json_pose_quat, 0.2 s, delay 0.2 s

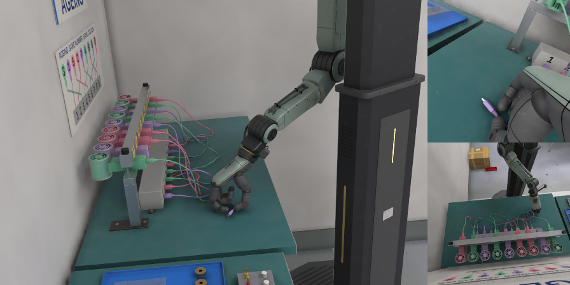R 23 446 -1, -26 8 -96, 51 86 -6, 4, tips 22 40 129, 24 73 130, 8 52 89, -14 48 80. Base. Camera -986 1089 713, 80 -47 -38, -53 -84 -7
{"arm": {"position": [0.023, 0.446, -0.001], "rotation": [0.136, -0.264, -0.955, -0.004], "gripper": 0.004, "thumb": [0.022, 0.040, 0.129], "index": [0.024, 0.073, 0.130], "middle": [0.008, 0.052, 0.089], "ring": [-0.014, 0.048, 0.080]}, "base": [0.000, 0.000, 0.000]}

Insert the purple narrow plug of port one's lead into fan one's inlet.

{"arm": {"position": [0.019, 0.443, 0.002], "rotation": [0.159, -0.314, -0.929, 0.116], "middle": [0.008, 0.052, 0.090]}}
